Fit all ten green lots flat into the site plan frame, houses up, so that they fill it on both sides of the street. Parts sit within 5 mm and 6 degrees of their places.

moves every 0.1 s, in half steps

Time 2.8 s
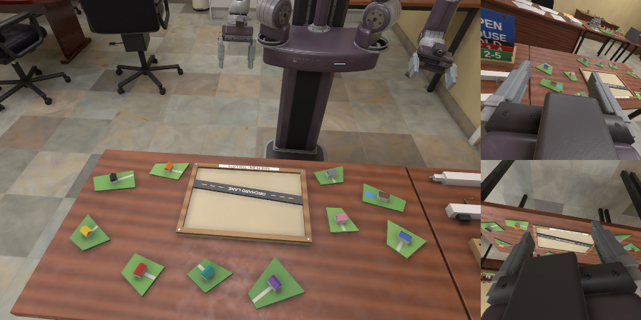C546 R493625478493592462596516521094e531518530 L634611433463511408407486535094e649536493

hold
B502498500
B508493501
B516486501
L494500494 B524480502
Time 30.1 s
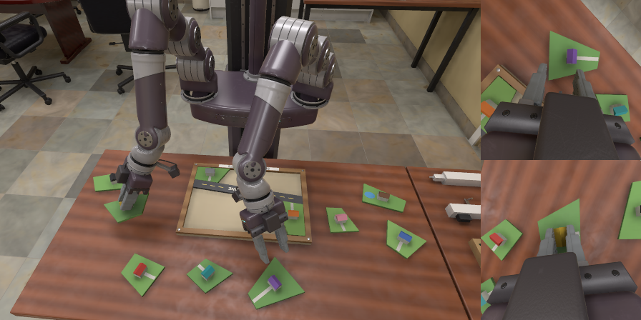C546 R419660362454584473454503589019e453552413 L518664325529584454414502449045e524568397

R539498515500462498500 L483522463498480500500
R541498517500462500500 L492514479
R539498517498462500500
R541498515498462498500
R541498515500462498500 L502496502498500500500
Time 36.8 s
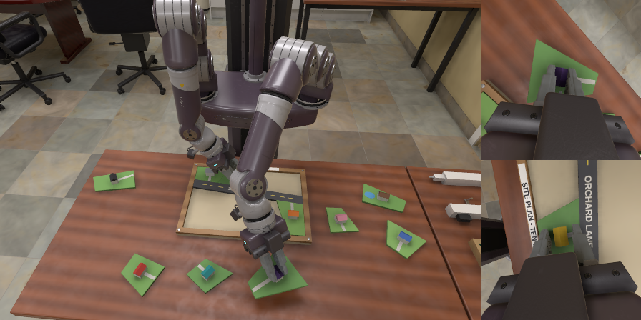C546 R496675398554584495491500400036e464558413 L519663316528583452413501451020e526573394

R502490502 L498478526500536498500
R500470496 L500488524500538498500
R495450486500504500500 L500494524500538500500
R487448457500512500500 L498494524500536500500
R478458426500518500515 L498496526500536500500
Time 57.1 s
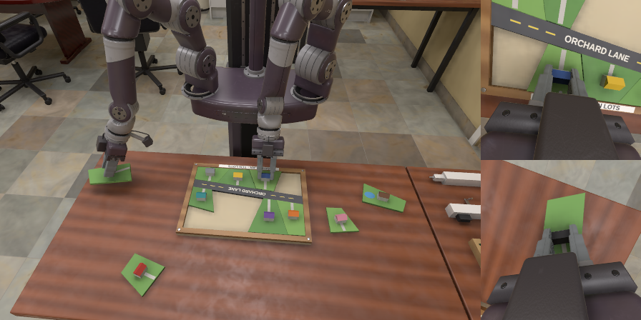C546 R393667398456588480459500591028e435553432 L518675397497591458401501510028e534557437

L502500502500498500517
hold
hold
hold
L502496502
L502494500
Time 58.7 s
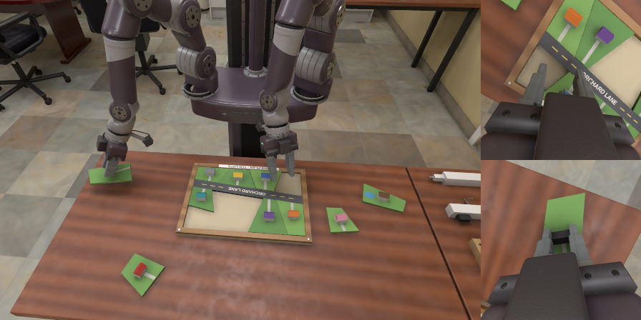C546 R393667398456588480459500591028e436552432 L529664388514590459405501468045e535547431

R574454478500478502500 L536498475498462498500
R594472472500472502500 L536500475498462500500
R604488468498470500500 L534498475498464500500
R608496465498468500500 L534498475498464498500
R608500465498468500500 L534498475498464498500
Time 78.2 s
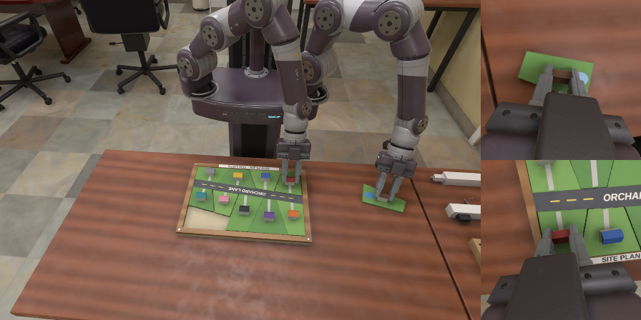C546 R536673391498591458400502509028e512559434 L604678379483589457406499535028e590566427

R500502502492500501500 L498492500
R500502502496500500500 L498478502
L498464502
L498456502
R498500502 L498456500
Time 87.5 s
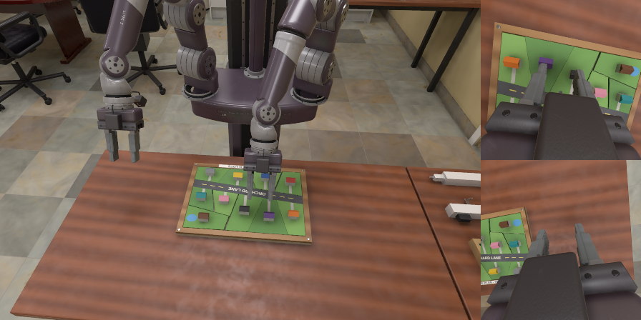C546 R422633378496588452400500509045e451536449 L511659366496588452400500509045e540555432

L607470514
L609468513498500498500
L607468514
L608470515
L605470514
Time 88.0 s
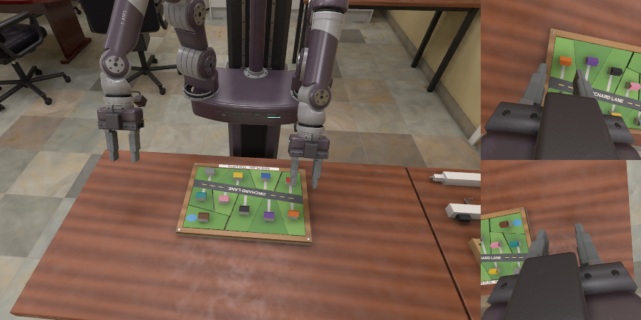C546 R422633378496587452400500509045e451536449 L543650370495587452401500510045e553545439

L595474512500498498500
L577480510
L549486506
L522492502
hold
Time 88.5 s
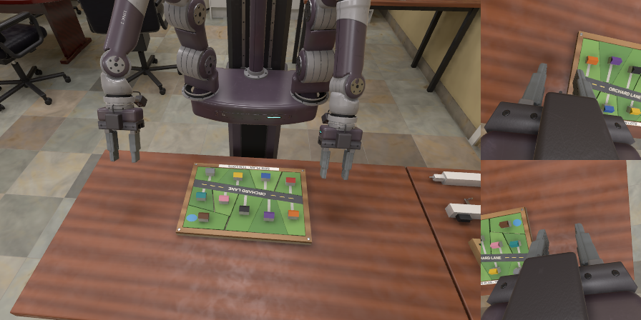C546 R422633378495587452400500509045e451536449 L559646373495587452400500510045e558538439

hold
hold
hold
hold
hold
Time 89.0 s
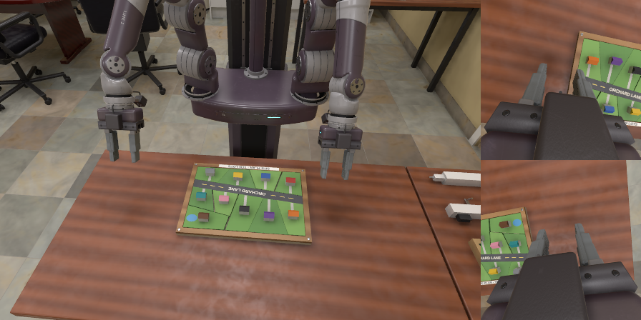C546 R422633378495588452400500509045e451536449 L559646373496588452400500509045e558538439

hold
hold
hold
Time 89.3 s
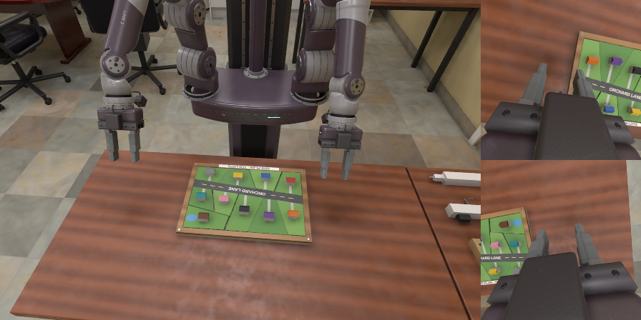C546 R422633378495588452400500509045e451536449 L559646373496588452400501509045e558538439

hold
hold
hold
hold
hold
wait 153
done
